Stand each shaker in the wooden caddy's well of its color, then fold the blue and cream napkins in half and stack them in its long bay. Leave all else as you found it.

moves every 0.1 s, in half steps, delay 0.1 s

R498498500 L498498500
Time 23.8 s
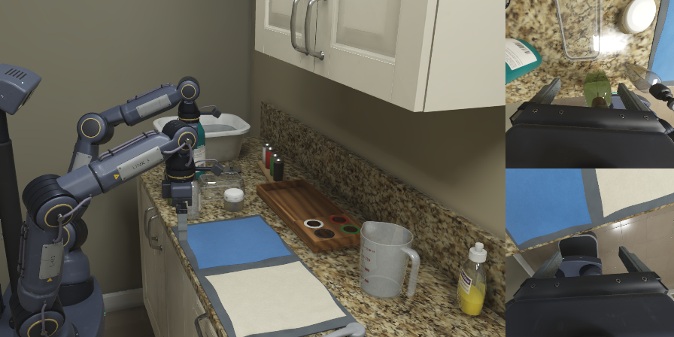C521 R460653545500600500515500401110e396619505 L453649657500600500515500401110e381622649

R498496500 L498496500
R498490500e500490500 L498490500e500490500
R498480500e500480500 L498480498e500480500
R498470500e500470500 L498468498e500470500
R498462498e500464500 L498462500e500464500
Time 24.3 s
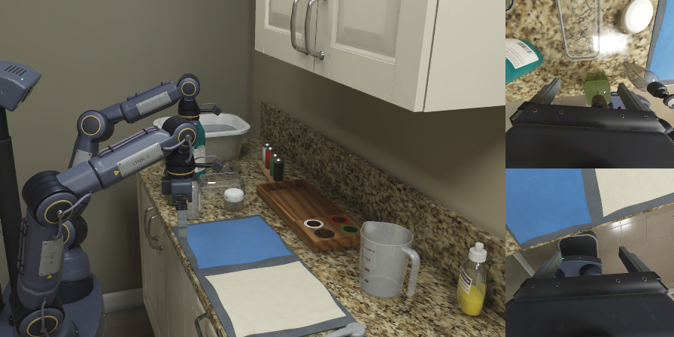C521 R460650545500600500515500401110e397617506 L453646657500600500515500401110e381620649

R498454498e502458500 L498454500e502458500
R498446500e504456502 L498446500e506458499
R498448500e504456502 L498446500e506458499
R498450500e502456502 L498450500e504456498
R498454500e502456500 L498456498e502456500
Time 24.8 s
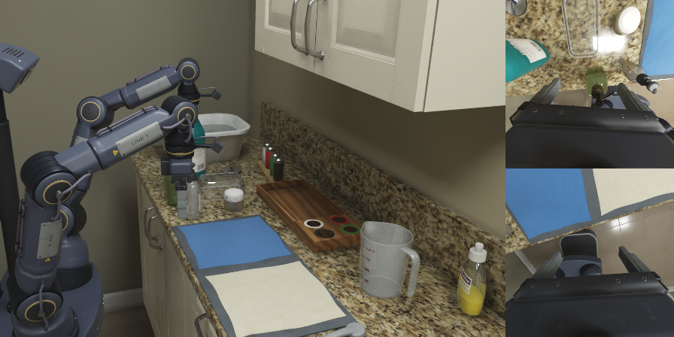C521 R460639545500600500515500401110e397606506 L453635657500600500515500401110e382609649

R498456500e500456500 L498456498e500456500
R498456500e500456500 L498456500e500456500
R498452500e500456500 L498452500e502456498
R498456500e500456500 L498456500e500456500
R498458498e500456500 L498456500e500456500
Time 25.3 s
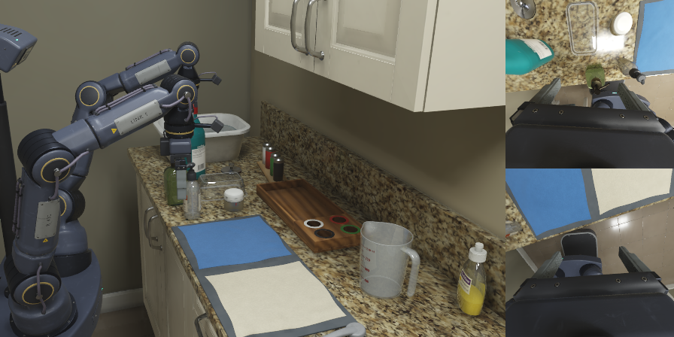C521 R460626545500600500515500401110e397595506 L453622657500600500515500401110e382597649

R498454500e500456500 L496454500e500456500
R496454500e500456500 L496454498e500456500
R498456500e500456500 L498456498e502458500
R498454498e500456500 L498454500e502458500
R498454500e502458500 L498454500e502458500
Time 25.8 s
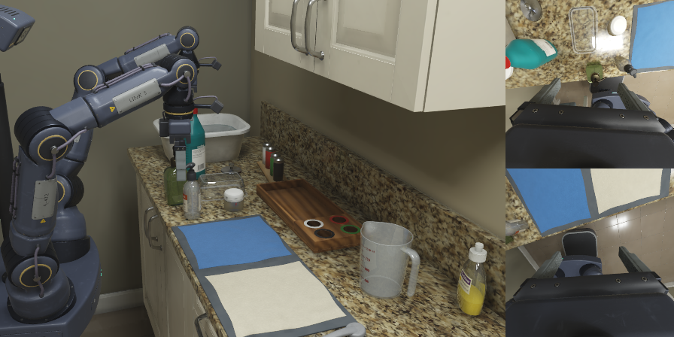C521 R460614545500600500515500401110e397583506 L453610657500600500515500401110e382586649

R498456500e502458500 L498456500e502458500
R498456500e500456500 L498456500e500456500
R498456498e500456500 L498454500e500456500
R496456500e500456500 L496454500e500456500
R498454500e500456500 L498454498e502456498
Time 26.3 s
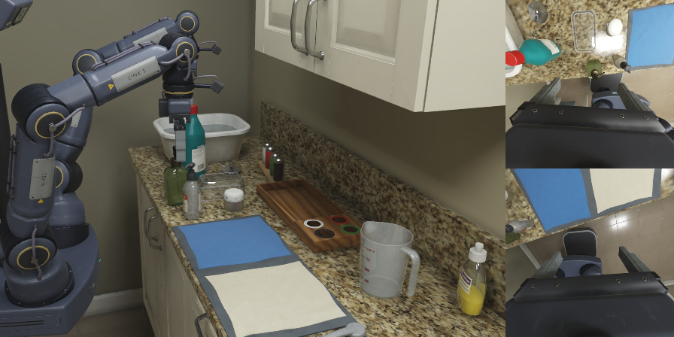C521 R460603544500600500515500401110e397572506 L453599657500600500515500401110e382574649

R498454500e500456500 L498456498e502456498
R498456498e500456500 L498456500e500456500
R496460498e498456500 L496460500e498456502
R496468500e498456498 L496468500e494456501
R498480500e500470498 L498480500e496470502
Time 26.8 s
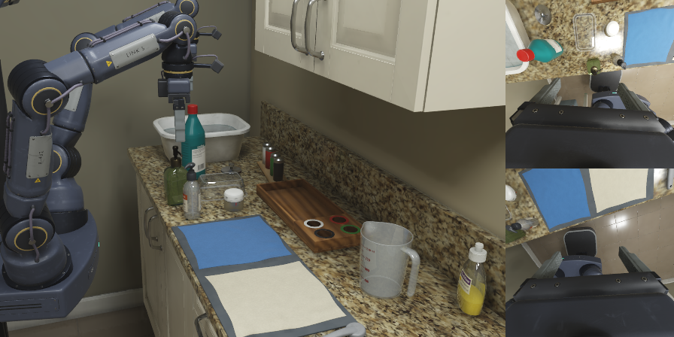C521 R460593544500600500515500401110e397560506 L453589657500600500515500401110e382562649

R498490500 L498488500
hold
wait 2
L498498498
hold
B503496504
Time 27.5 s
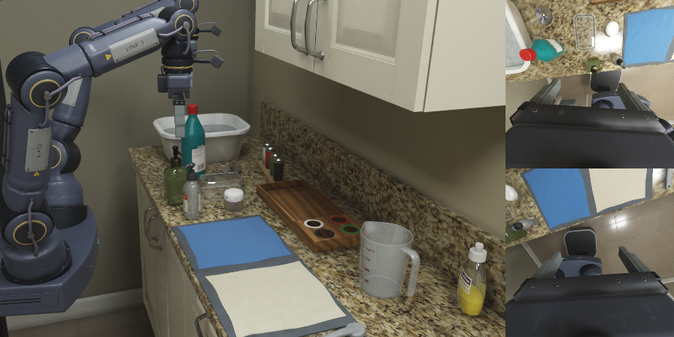C521 R460590545500600500515500401110e397556505 L453586657500600500515500401110e381559649

B511487512
B522476523
B532466532
B538459538
B540456541
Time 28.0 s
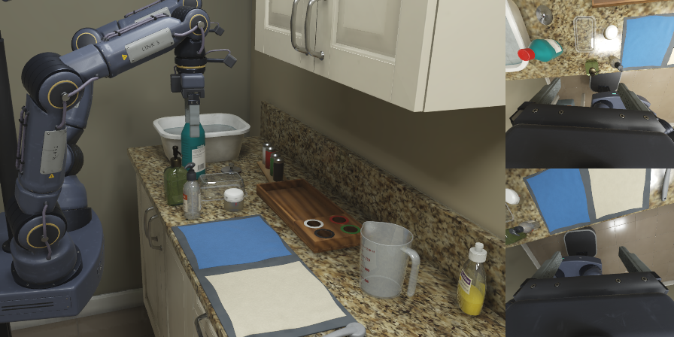C521 R470590544500600500521500402110e409556501 L456586655500600500521500402110e386559644

B540457541
B535463536
B527470529
R492496503 B518479520
B508491508
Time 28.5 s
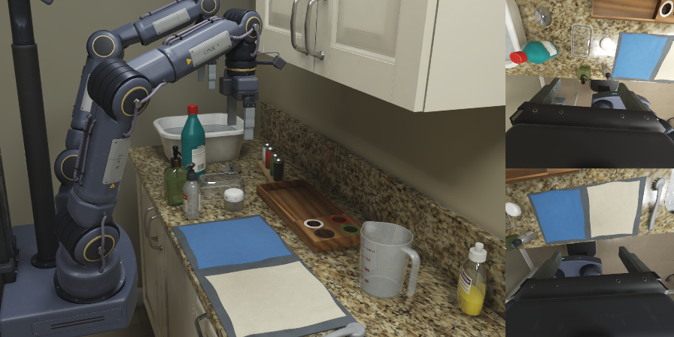C521 R496590543500600500534500406110e441556492 L467586652500600500534500406110e398559631

hold
hold
hold
hold
hold
